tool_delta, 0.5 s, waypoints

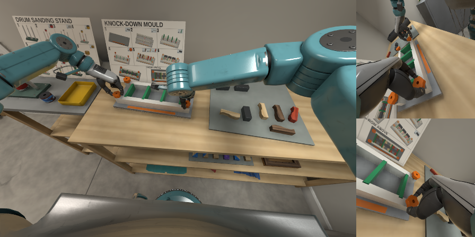R 38 394 355, 0 100 -1, 47 1 88, 17, tips 14 24 124, 15 68 125, 7 45 63. L -290 393 415, 1 100 0, -100 1 -2, 17, tips 16 -25 124, 14 -68 125, 7 -45 63. Base. Camera 1290, 0 82 57, 100 0 0

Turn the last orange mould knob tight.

R501500499499499536485t506522494i503480494m500500500 L501499500500500534485t502481495i503519495m500501501 B500500500
